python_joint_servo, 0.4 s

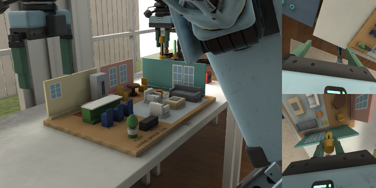R joints 120 74 -79 120 -83 102 -31, 413 -367 231, 1 -1 -100, 98 -21 1, 30. L joints 8 113 28 122 113 -86 40, 385 377 269, 0 1 -100, 0 -100 -1, 110. Torso joints 408. Base. Camera -3 797 393, 39 -87 -30, -91 -40 -3
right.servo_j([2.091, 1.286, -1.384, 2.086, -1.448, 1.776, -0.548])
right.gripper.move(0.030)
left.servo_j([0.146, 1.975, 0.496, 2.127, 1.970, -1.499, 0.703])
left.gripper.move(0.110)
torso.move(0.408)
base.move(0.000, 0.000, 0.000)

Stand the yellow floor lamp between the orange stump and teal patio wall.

right.servo_j([1.919, 1.277, -1.505, 2.156, -1.630, 1.554, -0.483])
right.gripper.move(0.022)
left.servo_j([0.142, 1.974, 0.494, 2.128, 1.967, -1.496, 0.703])
torso.move(0.410)
